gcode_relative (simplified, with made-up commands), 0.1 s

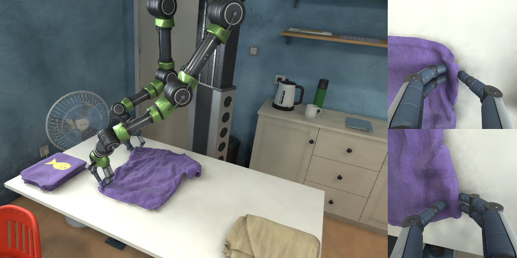R 291 -145 19, -8 11 -99, 57 -81 -13, 23, tips 0 -20 145, 12 20 146, -12 20 147. L 563 29 19, -4 9 -100, 39 -91 -10, 19, tips 0 19 145, 12 -17 147, -12 -18 147. Base. Camera 992 1042 798, -62 -66 -42, -75 66 7

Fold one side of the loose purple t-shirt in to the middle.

T1 G91 G1 X-0.2 Y-0.2 Z-0.5 A0.6 B-0.1 C0.0 S13.8
T1 M100 (thumb) 0.0 1.3 0.0
T1 M100 (index) 0.0 -1.4 0.0
T1 M100 (middle) 0.0 -1.3 0.0
T2 G91 G1 X0.0 Y0.2 Z-0.9 A0.1 B0.5 C0.0 S9.2
T2 M100 (thumb) 0.0 -1.1 0.0
T2 M100 (index) 0.0 1.3 0.0
T2 M100 (middle) 0.0 1.5 0.0
